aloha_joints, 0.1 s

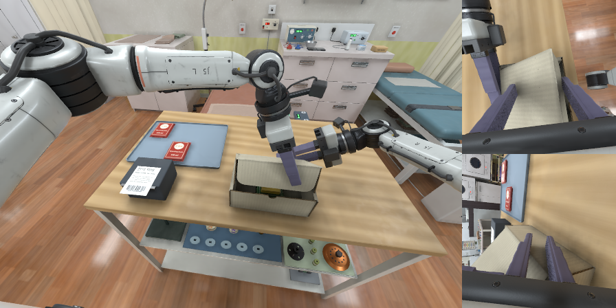R joints 78 32 -92 54 -31 67 -2, 584 -76 862, -4 86 -50, 3 -50 -87, 26. L joints 103 13 -98 81 -66 64 -23, 483 -87 936, 0 -42 -91, -100 -4 2, 85. Torso joints 294. Base. Head 11 43. Camera 151 16 1269, 72 14 -68, 19 -98 0
[1.793, 0.225, -1.716, 1.419, -1.153, 1.112, -0.400, 0.66, 1.355, 0.565, -1.600, 0.939, -0.541, 1.171, -0.037, 0.20, 0.294, 0.000, 0.000, 0.000, 0.189, 0.751]

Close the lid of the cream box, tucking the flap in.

[1.822, 0.252, -1.768, 1.554, -1.276, 1.005, -0.300, 0.66, 1.356, 0.566, -1.601, 0.940, -0.542, 1.170, -0.035, 0.20, 0.294, 0.000, 0.000, 0.000, 0.187, 0.751]
